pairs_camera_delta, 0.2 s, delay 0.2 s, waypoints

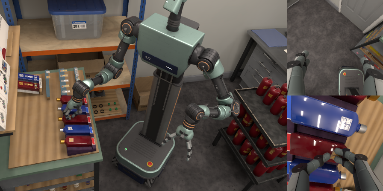R -441 127 1541, -42 71 57, -73 11 -68, 8, tips 0 -20 140, 12 6 143, -12 5 143. L 168 284 1334, -34 87 36, -85 -45 28, 126, tips 0 75 145, 12 -74 147, -12 -74 147. Base. Camera 1331, 13 -69 -71

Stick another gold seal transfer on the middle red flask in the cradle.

R: position x=-3 y=+5 z=+4 rotation rx=+1.2 ry=+2.0 rz=-1.0 grip=+25 thumb thumb_x=+0 thumb_y=-12 thumb_z=+9 index index_x=+0 index_y=+12 index_z=+6 middle middle_x=+0 middle_y=+16 middle_z=+7 | L: position x=-2 y=+1 z=-1 rotation rx=+0.2 ry=+0.4 rz=-0.4 | base forward=+0 left=+0 turn_left=+0.0
